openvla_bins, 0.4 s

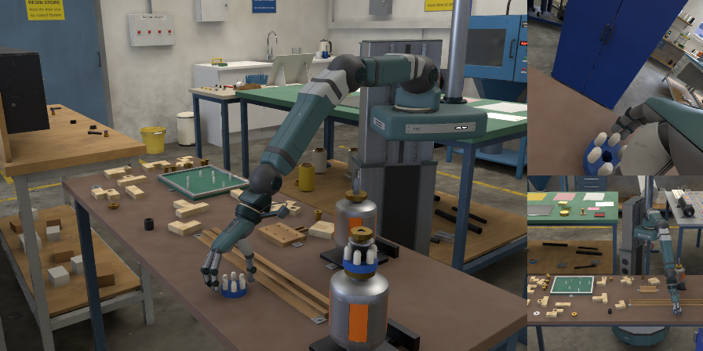R -66 233 1095, 11 99 11, -89 15 -44, 68, tips 15 5 125, 21 89 125, 4 89 125. Base. Camera 569, -2 -96 -29

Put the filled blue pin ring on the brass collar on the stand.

128 134 130 128 128 128 182 128 128 128 128 128 128 128 128 128 128 128 128
